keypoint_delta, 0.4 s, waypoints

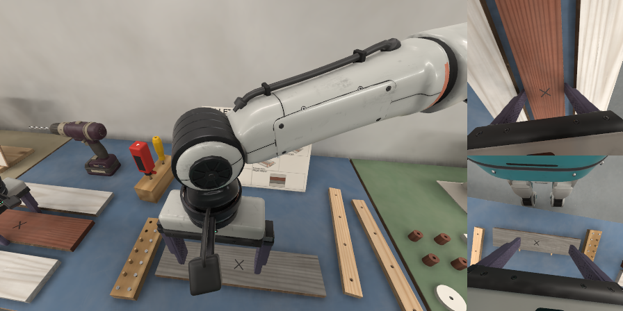R -26 366 139, 0 100 0, -99 0 12, 128. L -687 560 315, -26 97 3, -14 0 -99, 95. Base. Head 0 40. Camera 576, 0 64 77, 100 0 0

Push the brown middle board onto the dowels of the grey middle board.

R500500500 L504475500503500510498500490 B500500500 E500500
